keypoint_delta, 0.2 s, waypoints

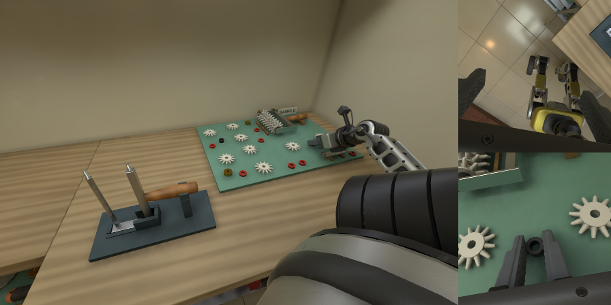R 323 383 583, -31 62 72, 92 0 40, 20. L -396 -29 -27, 0 100 0, 70 0 72, 110. Base. Head -46 37. Camera 1271, 0 60 80, 100 0 0

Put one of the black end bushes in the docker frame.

R500500500508499504493500497 L500500500 B499500500
